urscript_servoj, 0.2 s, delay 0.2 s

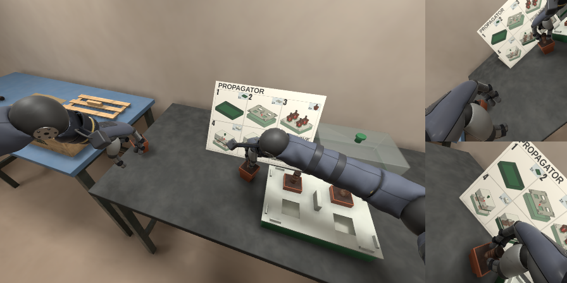R joints 68 27 -78 99 39 -76 62, 578 -42 93, 0 0 -100, 98 17 0, 16, tips 15 31 125, 24 61 125, 6 62 125, -10 40 66, -21 39 59. L joints 82 88 -74 135 75 -65 36, 420 300 224, 0 0 -100, -96 26 0, 40, tips 15 -19 124, 24 -74 126, 7 -75 125, -10 -40 66, -21 -39 60. Torso joints 682. Base. Head 11 43. Camera 131 15 598, 71 13 -69, 18 -98 0
servoj([1.1823, 0.4744, -1.3648, 1.7337, 0.6733, -1.3219, 1.0864]) # right
rq_move(212) # right
set_thumb([0.015, 0.031, 0.125]) # right
set_index([0.024, 0.061, 0.125]) # right
set_middle([0.006, 0.062, 0.125]) # right
set_ring([-0.010, 0.040, 0.066]) # right
set_little([-0.021, 0.039, 0.059]) # right
servoj([1.4359, 1.5444, -1.2899, 2.3615, 1.3119, -1.1281, 0.6197]) # left
rq_move(147) # left
set_thumb([0.015, -0.019, 0.124]) # left
set_index([0.024, -0.074, 0.126]) # left
set_middle([0.007, -0.075, 0.125]) # left
set_ring([-0.010, -0.040, 0.066]) # left
set_little([-0.021, -0.039, 0.060]) # left
set_torso([0.682])
set_base([0.000, 0.000, 0.0000])
set_head([0.1840, 0.7571])

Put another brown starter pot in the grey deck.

servoj([1.1920, 0.4778, -1.3568, 1.7418, 0.6850, -1.3337, 1.0822]) # right
rq_move(222) # right
set_thumb([0.015, 0.034, 0.124]) # right
set_index([0.024, 0.058, 0.125]) # right
set_middle([0.006, 0.059, 0.125]) # right
set_head([0.1829, 0.7573])
